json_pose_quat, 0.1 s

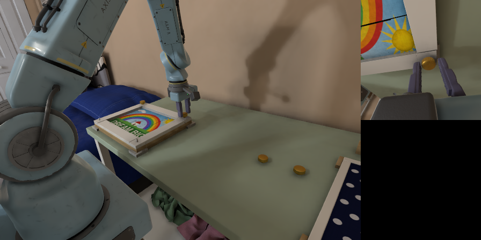R 496 112 57, 0 0 -100, 100 4 0, 30. Base. Camera 46 -381 341, 60 67 -42, 71 -70 -10
{"arm": {"position": [0.496, 0.112, 0.057], "rotation": [0.002, 0.694, 0.720, -0.001], "gripper": 0.030}, "base": [0.000, 0.000, 0.000]}

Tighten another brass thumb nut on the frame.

{"arm": {"position": [0.499, 0.105, 0.057], "rotation": [0.000, 0.504, 0.864, -0.001]}}
